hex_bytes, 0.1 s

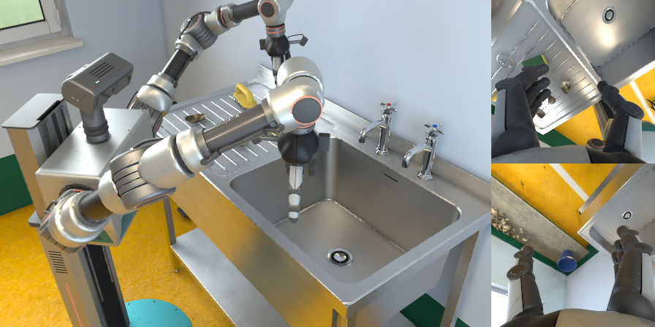R 78 599 777, 0 100 0, 17 0 98, 126, tips 0 -75 145, 23 74 147, 0 74 147, -23 74 147. L 85 672 1470, 9 100 -2, -17 0 -98, 76, tips 0 49 145, 23 -45 147, 0 -45 147, -23 -45 147. Base. Camera 1231, -2 56 83, 100 4 0

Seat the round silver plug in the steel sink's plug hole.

8008008008008008000008008008008008008008008008008008008007D27058847EC81A8017E18007557F6800851800800851800800852800800800800
